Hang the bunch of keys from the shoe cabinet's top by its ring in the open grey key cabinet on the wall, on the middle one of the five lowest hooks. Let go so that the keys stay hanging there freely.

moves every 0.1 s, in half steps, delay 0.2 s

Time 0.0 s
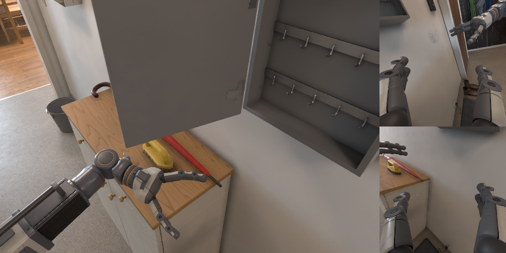C540 R540638291522515596595476482126t500425646i512574647m488574647e502633226 L500637337589510456456540420126t500575645i512426647m488426647e429633345

R499498498 L499498498
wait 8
L497498502t500499500i500501500m500501500
L486502512502500506500t500491500i500509500m500509500
L472506526503500515500t500488500i500512500m500512500
L453514545506498523500t500489500i500511500m500511500
L439522560507498532500t500492500i500511500m500511500
L430526568507498536500t500493500i500511500m500511500
L428526569508496538500t500494500i500511500m500511500
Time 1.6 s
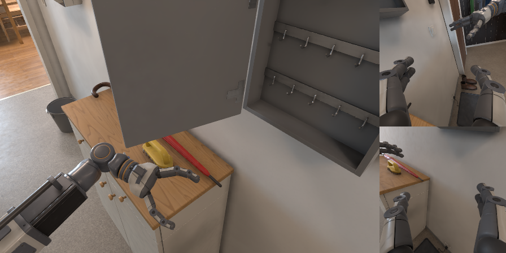C540 R540638291522515596595476482126t500425646i512574647m488574647e502633226 L493640344587522457452536420107t500563646i512439647m488439647e424629352

L427526570509496539500t500494500i500511500m500511500
L427526570509496539500t500494500i500511497m500511497
L430528571509494539500t500493500i500511493m500511493
L432528572511494538500t500492500i500512487m500512487
L432528572511494538500t500491497i500510486m500510486
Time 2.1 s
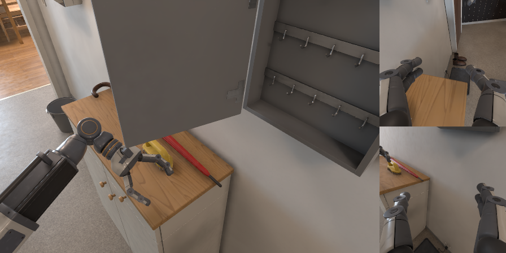C540 R540638291522515596595476482126t500425646i512574647m488574647e502633226 L476647361577550462444525421084t500554646i512454646m488454646e417622363

L433528573511494538500t500491494i500504493m500504493
L432528572511492538500t500491491i500502496m500502496
L432528572511492538500t500490487
L433528569513492537500t500496493
L436528567513492537500t500498495
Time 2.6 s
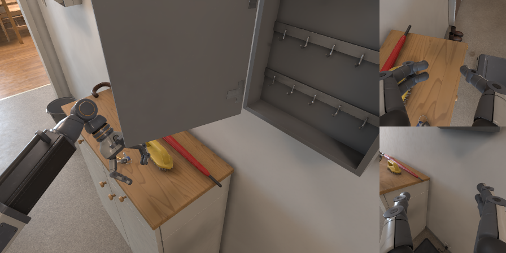C540 R539638291522515596595476482126t500425646i512574647m488574647e502633226 L458656380558577471442513419057t500541641i512467632m488467632e413615376

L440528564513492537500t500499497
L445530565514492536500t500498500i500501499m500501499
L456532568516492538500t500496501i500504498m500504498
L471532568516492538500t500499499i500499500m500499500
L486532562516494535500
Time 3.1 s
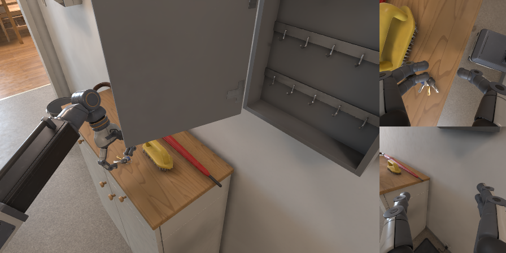C540 R539638291522515596595476482126t500425646i512574647m488574647e502633226 L440666400528595485446503416048t500534632i512469631m488469631e415614388

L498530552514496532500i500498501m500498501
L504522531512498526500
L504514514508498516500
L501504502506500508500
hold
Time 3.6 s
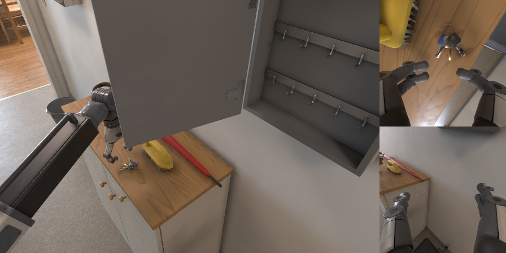C540 R540639291522515596595476482126t500425646i512574647m488574647e502633226 L437673413503600496449498414048t500533630i512468631m488468631e425617393

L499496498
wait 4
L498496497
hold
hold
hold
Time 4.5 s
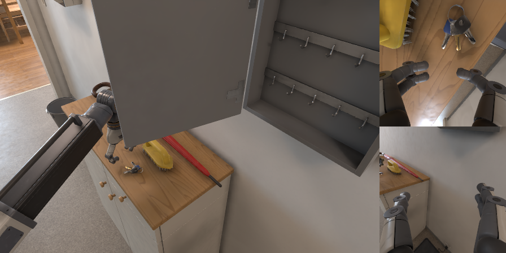C540 R540638291522515596595476482126t500425646i512574647m488574647e502633226 L437674414499600499449499414048t500533630i512468631m488468631e427617393

L510498486500494500500
L524496472500490500500
L543496452500486500500
L549496443500484500500
L543498450499484498500
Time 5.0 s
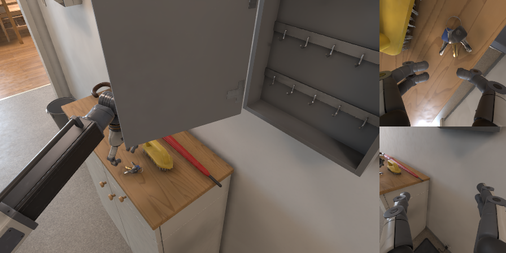C540 R539638291522515596595476482126t500425646i512574647m488574647e502633226 L441674410499600499453498412048t500533630i512468631m488468631e429617390

L529498464499488498500
L514498481
L504496492
hold
hold
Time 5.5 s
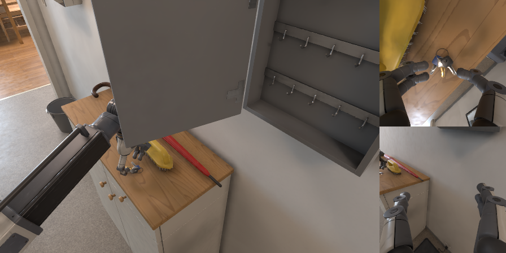C540 R540638291522515596595476482126t500425646i512574647m488574647e502633226 L449674401500600498462498407048t500533630i512468631m488468631e436618381

hold
L499502498
L499506498500498500500
L502508499
L502506499
L501506497
L499506498500498500500
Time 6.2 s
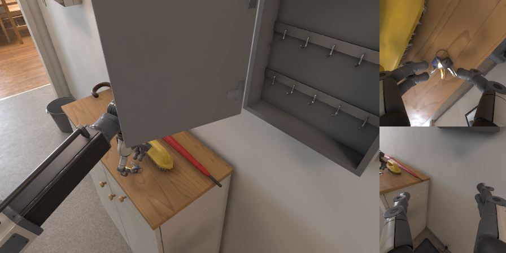C540 R540638291522515596595476482126t500425646i512574647m488574647e502633226 L449675401500600498463498407048t500533630i512468631m488468631e436619381

L499506498
L499506498
L499506498
L499506498
L499506498
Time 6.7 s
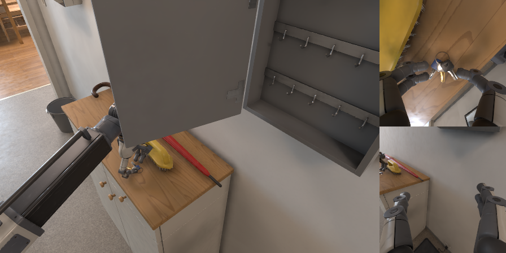C540 R540638291522515596595476482126t500425646i512574647m488574647e502633226 L449678400500600498464498407048t500533630i512468631m488468631e436621381

L499508498
L499508498
L499508498
L499498498
L499496498
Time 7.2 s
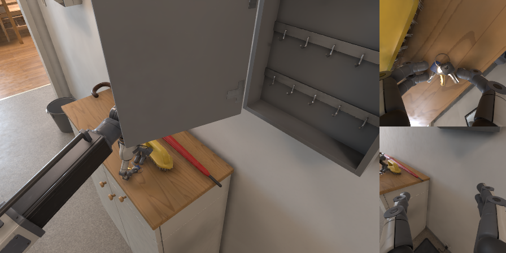C540 R540638291522515596595476482126t500425646i512574647m488574647e502633226 L450680400500600498464498407048t500533630i512468631m488468631e437623381

hold
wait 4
L499500498t500496500i500504500m500504500
Lt500488500i500512500m500512500
Li500512500m500512500
Lt500488499i500512500m500512500
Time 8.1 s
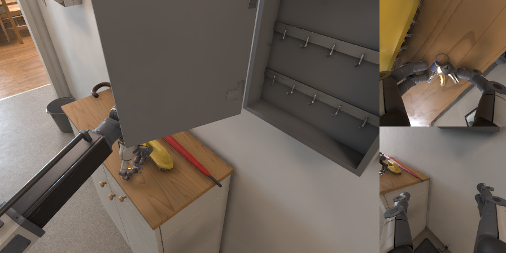C540 R540638291522515596595476482126t500425646i512574647m488574647e502633226 L450680400500600498464498407047t500533630i512468631m488468631e437623381

Lt500500498i500501498m500501498
Lt500498497i500503497m500503497
L499502498t500496496i500504496m500504496
L499496498t500496498m500504498
L499488498i500503499
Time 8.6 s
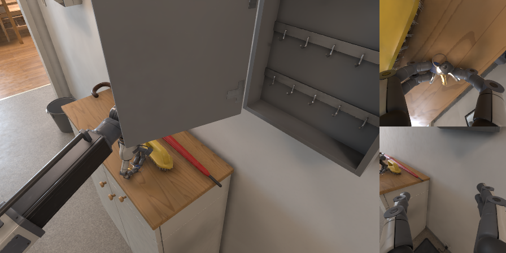C540 R540639291522515596595476482126t500425646i512574647m488574647e502633226 L450680400500600498464498407037t500528630i512474631m488473631e437623381

L499482498504500499500i500504499
L499476498509500496500t500498500i500503500
L498476497512500492500
L496476498512500492500
L496482498510500493500
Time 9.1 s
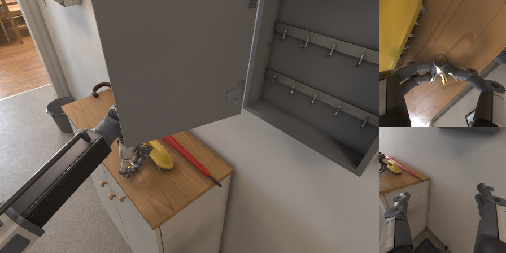C540 R540639291522515596595476482126t500425646i512574647m488574647e502633226 L450677400500600501464501407036t500527629i512474630m488474630e436621379

L499488498508500494500
hold
hold
hold
R499494498 L499494498
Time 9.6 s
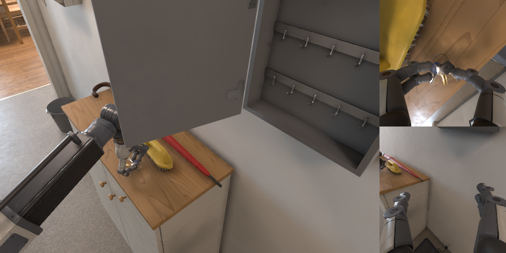C540 R540638291522515596595476482126t500425646i512574647m488574647e502633226 L450674400506599509464510407036t500528630i512475631m488474630e433618375

R499486498e500488500 L499484498e500488500
R499474498e500476500 L499472498e500474500
R499462498e500464500 L499460498e500462500
R499452498e500454500 L499452498e500454500
R497442499e500446500 L499442498e501446502
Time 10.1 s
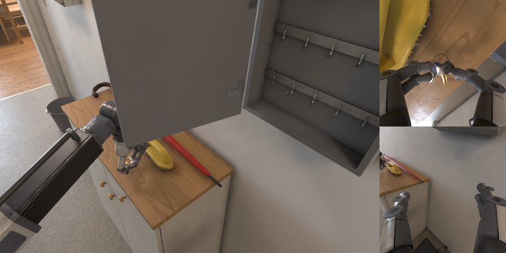C540 R540635291522515596595476482126t500425646i512574647m488574647e502630226 L450670400506599509464510407036t500528630i512475631m488474630e433615375

R497438499e500444500 L497438499e501444502
R499446498e500450500 L497446499e501450502
R499450498e500454500 L499450498e503454501
R499454498e500458500 L499454498i500502498m500502499e501456502
R498452497e500456500 L499452498e500454500
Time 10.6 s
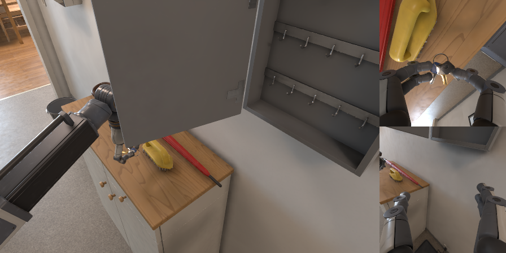C540 R540620291522515596595476482126t500425646i512574647m488574647e502615226 L450656400506599509464510407036t500528630i512475631m488474630e433600375

R498450497e500454500 L499450498e500454500
R497458499e500460500 L499456498e500460500
R497458499e500460500 L499458498e500460500
R499452498e500456500 L499454498e500456500
R499454498e500458500 L499456498e500458500
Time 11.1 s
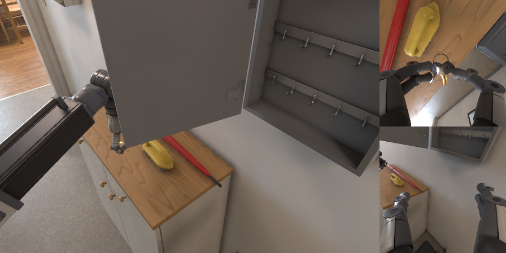C540 R539610291522515596595476482126t500425646i512574647m488574647e502606226 L450645400506599509464510407036t500528630i512475630m488474630e433591375

R499460498e500462500 L499458498e500462500
R499464498e500466500 L497464499e500466500
R499466498e500468500 L497466499e500466500
R499472498e500472500 L499472498e500472500
R497484499 L499482498
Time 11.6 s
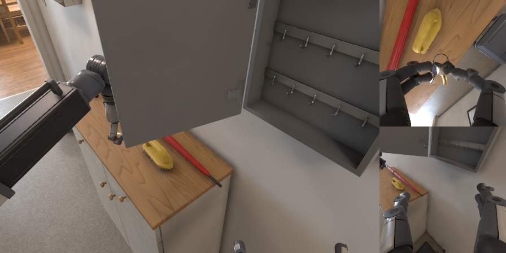C540 R540600291522515596595476482126t500425646i512574647m488574647e502595226 L450635400506599509464510407036t500528630i512475630m488474630e433580375

hold
hold
hold
R498496497
hold
L504500492502498496500
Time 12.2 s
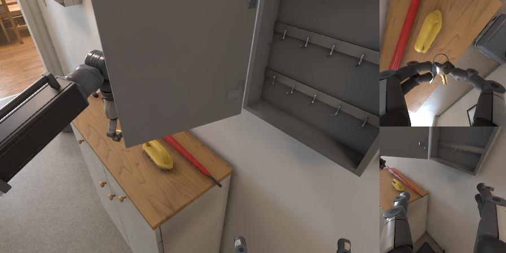C540 R539597291522515596595476482126t500425646i512574647m488574647e502592226 L450633400506599509464510407036t500528630i512475630m488474630e433577375

L509504482506496491500
L519510468509492484500
L529516457513488477500
L535520448514484471500
L537520444515484468500
L538520446514484467500
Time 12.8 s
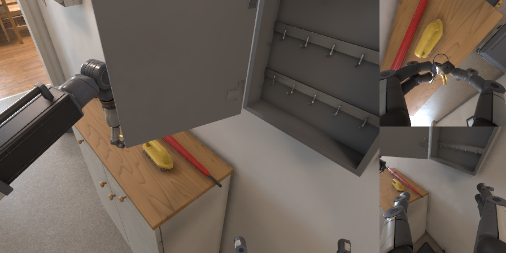C540 R539597291522515596595476482126t500425646i512574647m488574647e502592226 L454635395515598515471519406036t500528630i512475630m488474630e431580366

L540522445513484465500
L543522445513484465500
L544518444513484465500
L550514442512486463500
L554510440510486465500
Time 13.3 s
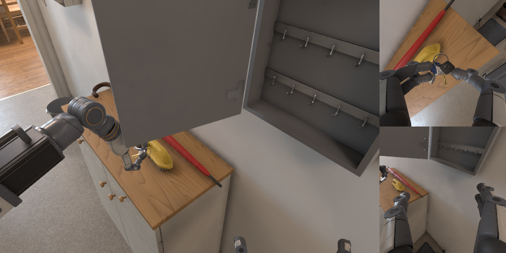C540 R539597291522515596595476482126t500425646i512574647m488574647e502592226 L465641381539587531493536407036t500528630i512475630m488474630e426592343

L561504440510486465500
L568498440507486464500
L578484441504486463500
L584472442503486465500
L586460445501486466500
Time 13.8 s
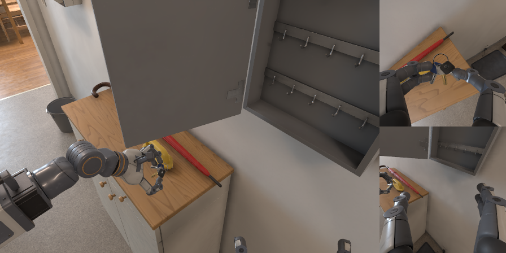C540 R539597291523515596595476482126t500425646i512574647m488574647e502592226 L483643365560566545521542412036t500528630i512475630m488474630e429604319

L588450451499488469500
L588438458497490471500
L585432465494490473500
L580426473492492474500
L579420478492494477500
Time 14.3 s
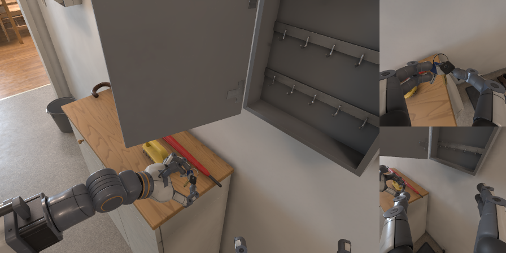C540 R539597291523515596595476482126t500425646i512574647m488574647e502592226 L504633354569549552540534415036t500528630i512475630m488474630e440603309

L578416484492494477500
L576416488491494479500
L574416492491496479500
L576414495490496478500
L577416499488496479500
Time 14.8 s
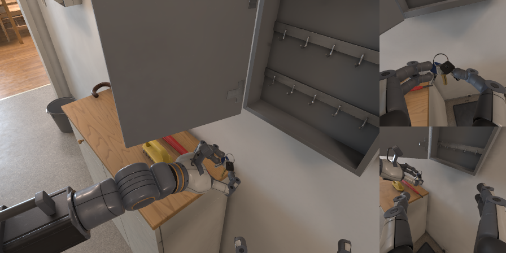C540 R540597291523515596595476482126t500425646i512574647m488574647e502592226 L525613349575539554551518416036t500528630i512475630m488474630e457592306

L578418501488496479500
L576422502489498481500
L574428503489498481500
L561442505492498484500
L544462504495498489500
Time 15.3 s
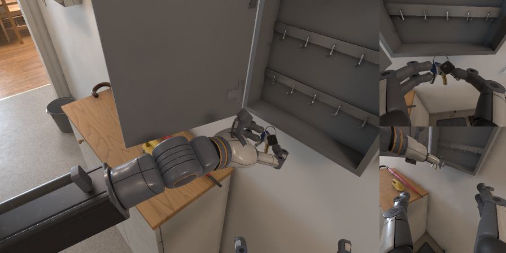C540 R540597291522515596595476482126t500425646i512574647m488574647e502592226 L548590349579530553556499417036t500528630i512475630m488474630e479576308

L521478503498500494500
L506490501
hold
L497498499
hold
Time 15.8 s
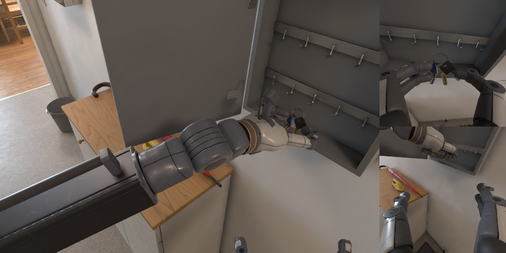C540 R540597291522515596595476482126t500425646i512574647m488574647e502592226 L556584350581526553556492418036t500528630i512475630m488474630e484573309

L506494508499500498500
L516490521t500497499i500502500
L527490530
L530494531
L525498527
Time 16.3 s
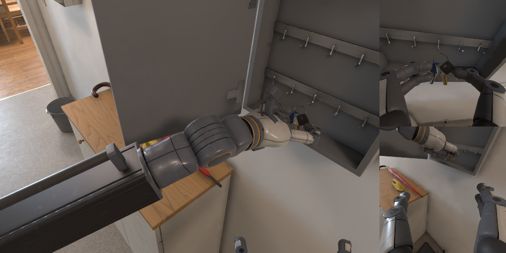C540 R540597291522515596595476482126t500425646i512574647m488574647e502592226 L559583352581526553556491418036t500527630i512474630m488474630e486573311

L517500518
L511502512
L508504509
L507506507
L507508507
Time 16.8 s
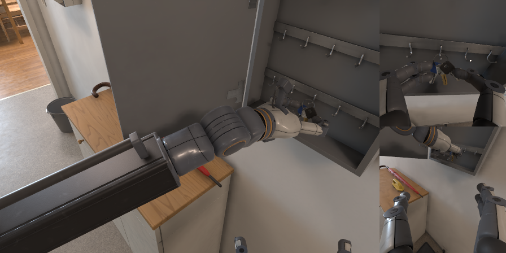C540 R540597291522515596595476482126t500425646i512574647m488574647e502592226 L565583358581526553556491418036t500527630i512474630m488474630e493572317

L503504505
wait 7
Lt500498500i500501500
Lt500499500m500501500
Lt500501500i500499500m500499500
Lt500503500i500497500m500497500
Lt500505500i500496500m500496500
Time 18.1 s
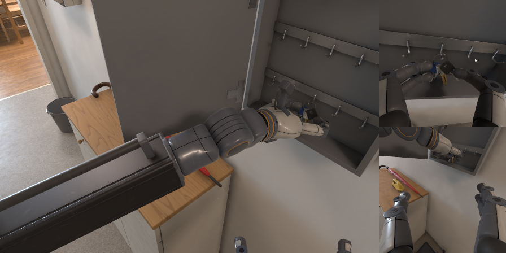C540 R540597291522515596595476482126t500425646i512574647m488574647e502592226 L567585359581526553556491418036t500527630i512474630m488474630e494574318

Lt500506501i500494502m500494502
Lt500508506i500491507m500492507
hold
Lm500496504
Lt500500501
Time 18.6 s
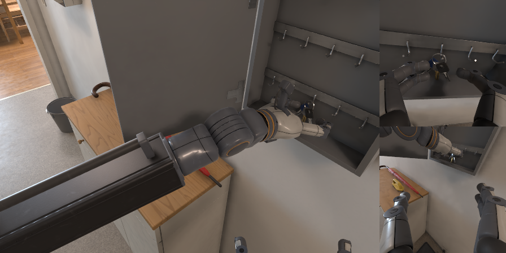C540 R540597291522515596595476482126t500425646i512574647m488574647e502592226 L567585359581526553556491418049t500534631i512468633m488468633e494574318

hold
hold
L493496497
L486498490t500501501
L475498481t500504505i500495507m500494508
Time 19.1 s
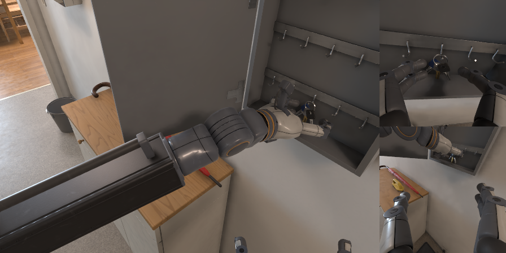C540 R540597291522515596595476482126t500425646i512574647m488574647e502592226 L567585359581526553556491418056t500537636i512463637m488464637e494574318

L463500469t500509510i500492509m500492510
L452502460m500493508
L445504453
L441504451
L446506454
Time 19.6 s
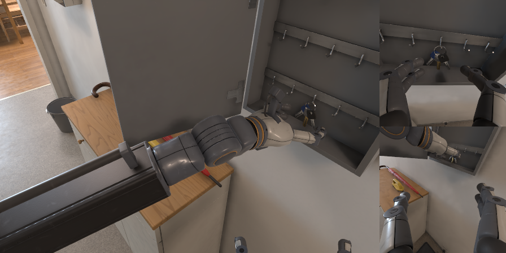C540 R540597291522515596595476482126t500425646i512574647m488574647e502592226 L560586354581526553556491418072t500545644i512455645m488456646e487575313

L456506462
L469504475
L480500484
L488498493
hold
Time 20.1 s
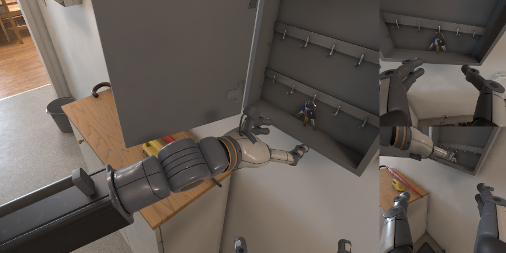C540 R540597291522515596595476482126t500425646i512574647m488574647e502592226 L548588343581526553556491418074t500546646i512455646m488455647e475577304

hold
hold
hold
hold
hold
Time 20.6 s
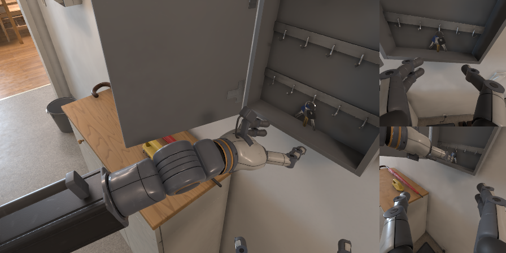C540 R540597291522515596595476482126t500425646i512574647m488574647e502592226 L547588343581526553556491418074t500546646i512455646m488455647e474577303

hold
hold
hold
hold
hold
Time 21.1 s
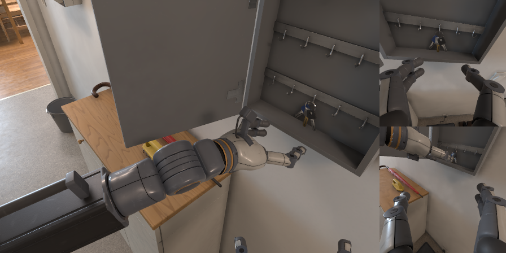C540 R540597291522515596595476482126t500425646i512574647m488574647e502592226 L547588343581526553556491418074t500546646i512455646m488455647e474577303

done
